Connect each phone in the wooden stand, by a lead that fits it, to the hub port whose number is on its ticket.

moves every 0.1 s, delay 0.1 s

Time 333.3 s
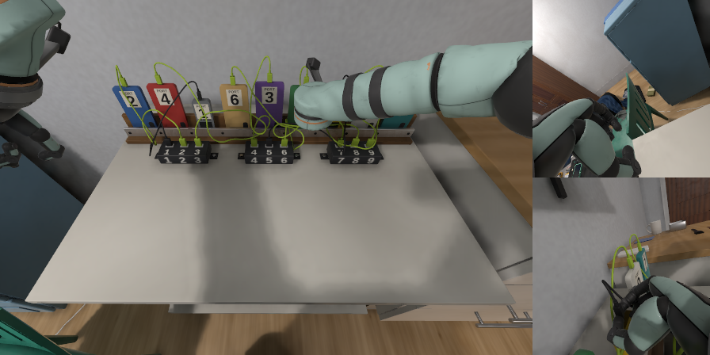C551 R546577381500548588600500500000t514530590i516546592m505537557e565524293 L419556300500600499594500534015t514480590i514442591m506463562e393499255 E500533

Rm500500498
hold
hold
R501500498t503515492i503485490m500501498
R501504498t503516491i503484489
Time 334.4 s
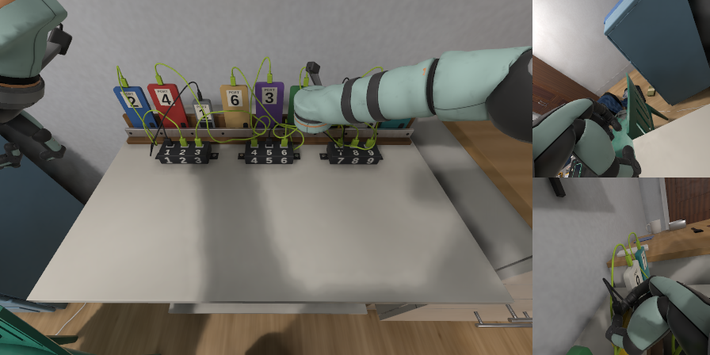C551 R547579381500548588600501500000t516531589i516545591m506538553e565525294 L419556301500600499594500534015t514480590i514442591m506463562e393499256 E500533

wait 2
R501500500t501515492i503486490
R501501499t499508496i501494495m500499504
Rt499499500i500503499m500500506
Rt498496501i499506500m500499508
R501498499t498495501i499506501
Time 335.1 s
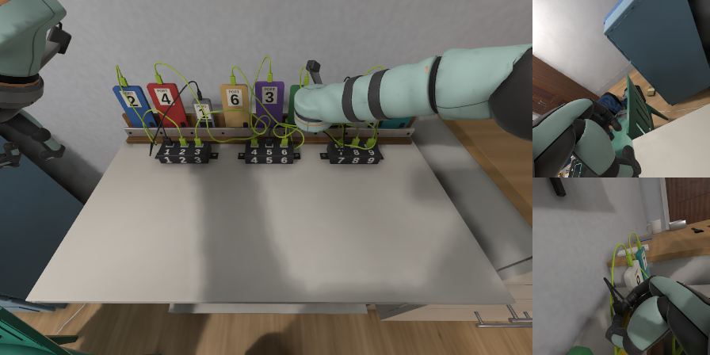C551 R547578381500548588600501500000t516530590i515548591m506537558e565524293 L419556301500600499594500534015t514480590i514442591m506463562e393499256 E500533

R501493500i499506501
Rt498497501i500503501
R500496499t499499500i500500501
Ri500499500
Rt501501500
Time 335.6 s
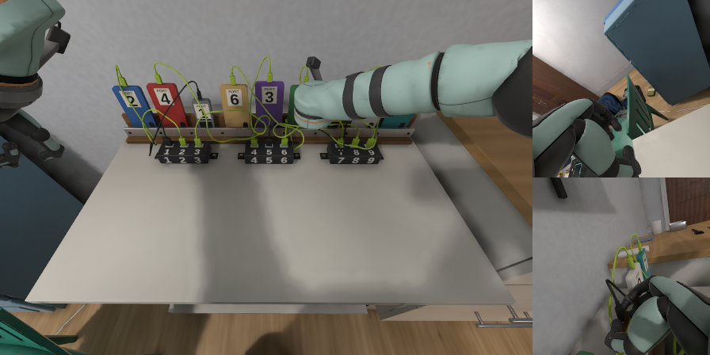C551 R547577381500548588600500500006t514526590i515553592m506536562e565524293 L419556300500600499594500534015t514480590i514442591m506463562e393499255 E500533

R501499499
hold
R501500499
R501500499
hold
R501499499
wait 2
R501496499t500503500i501495500
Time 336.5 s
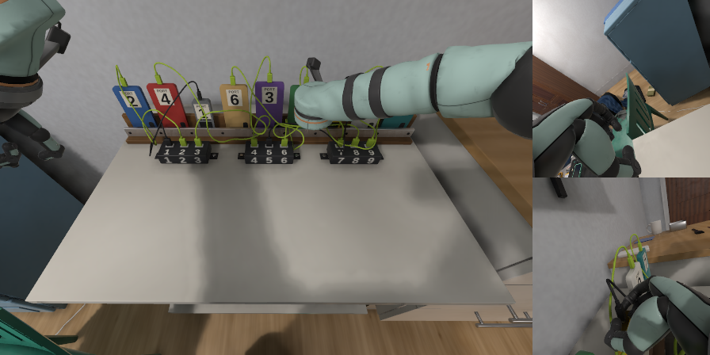C551 R547577381500548588600500500005t515527590i515553592m506536562e565524293 L419556301500600499594500534015t514480590i514442591m506463562e393499255 E500533

R501494498
Rt500503500i501495500
Rt499501500i500495500
Rt500499499i500499499
Rt501506497i501493496m500500499
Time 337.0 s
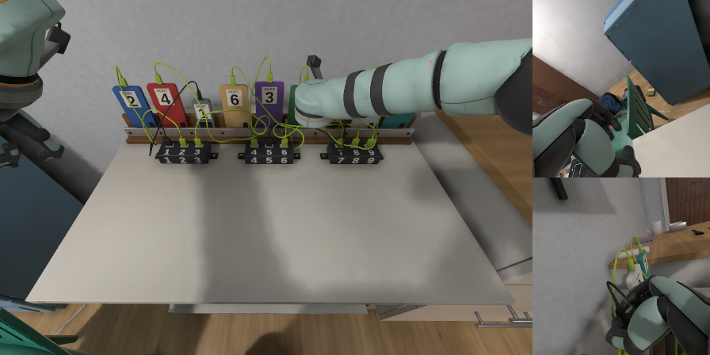C551 R547576381500548588600500500001t515528591i515547592m506536562e565523293 L419556301500600499594500534015t514480590i514442591m506463562e393499255 E500533

Rt502514493i503487492m500500498
Rt502518490i503484489m500500497
Rm500500497
Rm500500497
Ri503485490m500500497
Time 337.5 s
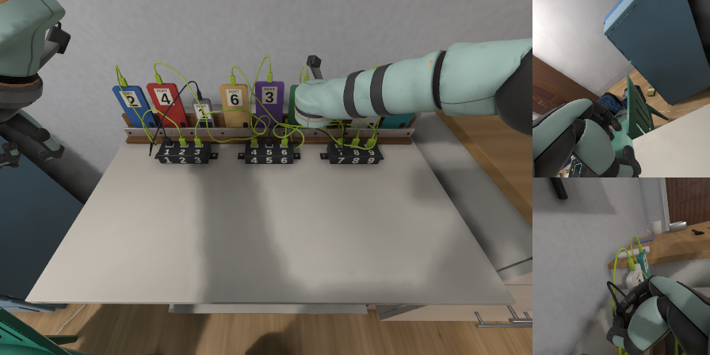C551 R547576381500548588600500500000t515530590i516545591m506536558e565523293 L419556300500600499594500534015t514480590i514442591m506463562e393499255 E500533

hold
R501497498m500500497
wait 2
R501498498t503517490i504484489m500501498
R501502498
R501507498
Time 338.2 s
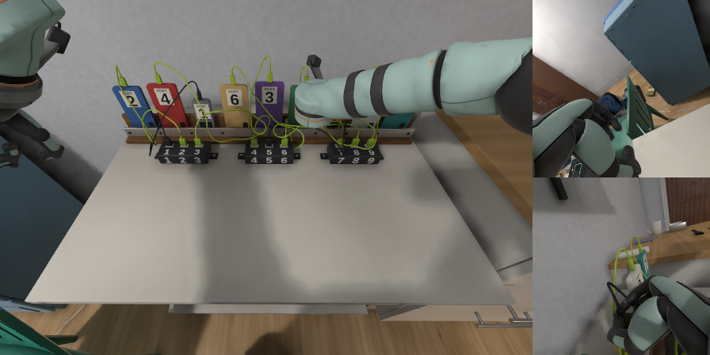C551 R547576381500548588600500500000t514530590i516545591m506537553e565523292 L419556300500600499594500534015t514480590i514442591m506463562e393499255 E500533

R502511499
R501511499
R501507499
hold
R501505499
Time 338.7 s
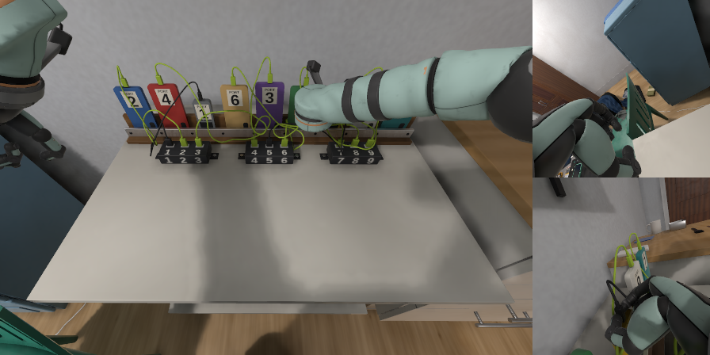C551 R547578382500548588600500500000t517530590i516545591m506537553e565525294 L419556301500600499594500534015t514480590i514442591m506463562e393499256 E500533

R501506499
hold
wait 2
R501499499t500515492i503487491m500500501
R501497499t498506497i501497496m500500504
R501497499t498495501i499509500m500500505
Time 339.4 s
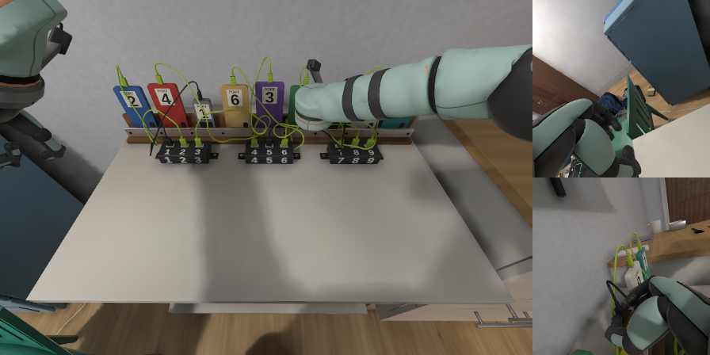C551 R547578382500548588600501500000t517530590i516545591m506537553e565525293 L419556301500600499594500534015t514480590i514442591m506463562e393499256 E500533

R501495496t498491502i498513501m500499508
R501493486500500500500t498489502i498513501
R501491474498500500500t498490501i499507500
R501490463492500500500t499496499i500502500
R501489455486500500500t500500499
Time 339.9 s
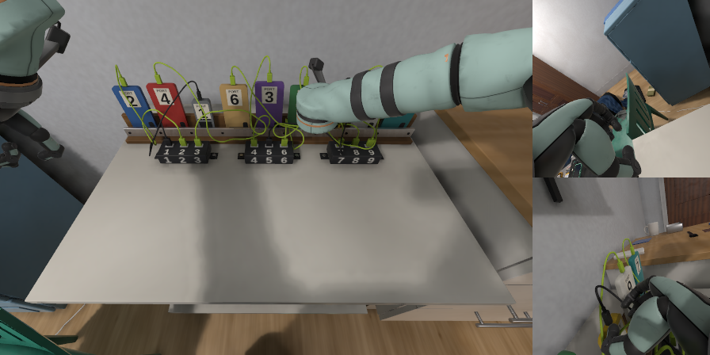C551 R547576376500549587600500500016t514519592i514559591m506536562e567519291 L419556300500600499594500534015t514480590i514442591m506463562e393499255 E500533

R503487451483500500500t500502499
R508486451481500500500
R515486453480501500500
R521485455480501500500
R525484457480500500500
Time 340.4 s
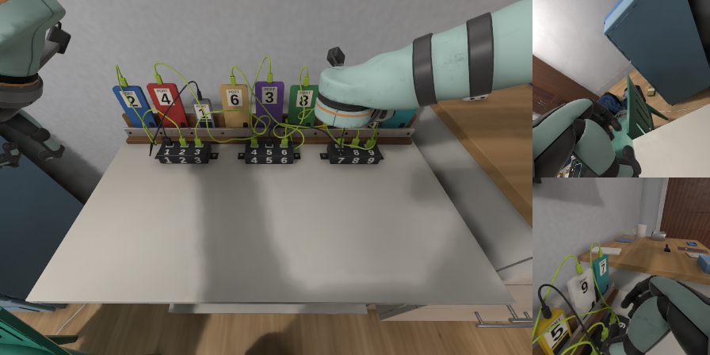C551 R551570350500573568600500500015t514520590i514559592m506536562e578503281 L419556301500600499594500534015t514480590i514442591m506463562e393499255 E500533

R528484458480500500500
R528484458480500500500
R527484458480501500500e530497476
R527484458480501500500e533505478
R528485459480500499500e531507478
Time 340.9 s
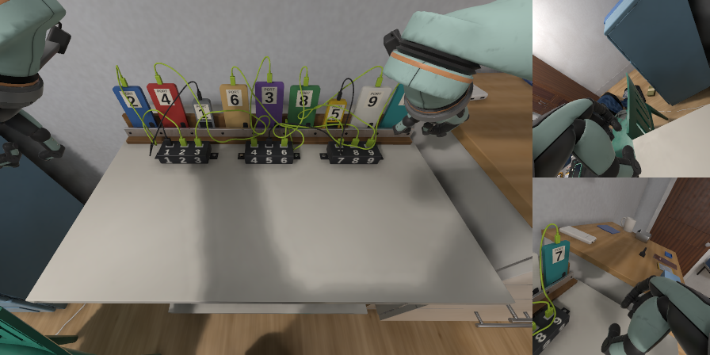C551 R566562324500594535600500500015t514520590i514559592m506536562e595496266 L419556301500600499594500534015t514480590i514442591m506463562e393499256 E500533

R528485459481500499500e528509479
R526486461482500500500e524509479
R522488466484500500500e516503481
R517490473486501500500e510501486
R509493484e504501494
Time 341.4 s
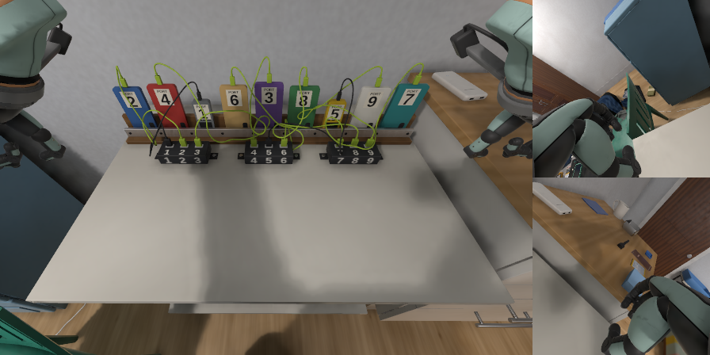C551 R580555303499600505600501501015t514520590i514559592m506536562e610500252 L419556301500600499594500534015t514480590i514442591m506463562e392499256 E500533

R503497494497500499500
hold
hold
R500499499
hold
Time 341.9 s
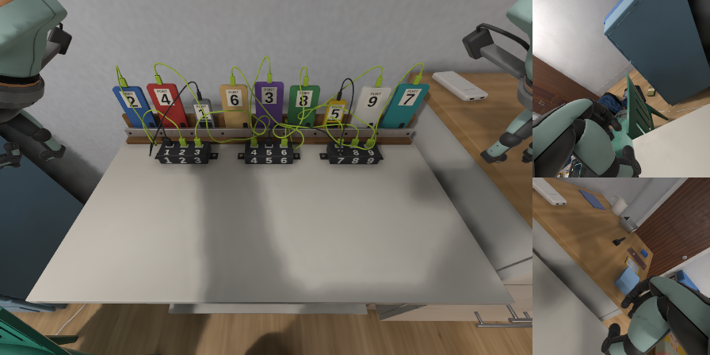C551 R581554300500600500600500500015t514520590i514559592m506536562e612500250 L419556301500600499594500534015t514480590i514442591m506463562e393499256 E500533

hold
hold
hold
hold
hold
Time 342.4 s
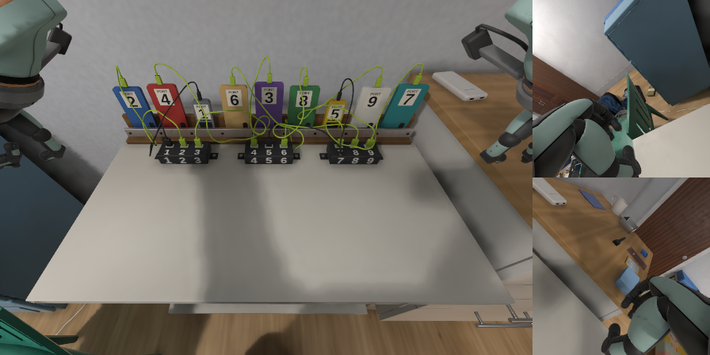C551 R581554300500600500600500500015t514520590i514559592m506536562e612500250 L419556301500600499594500534015t514480590i514442591m506463562e393499256 E500533

done
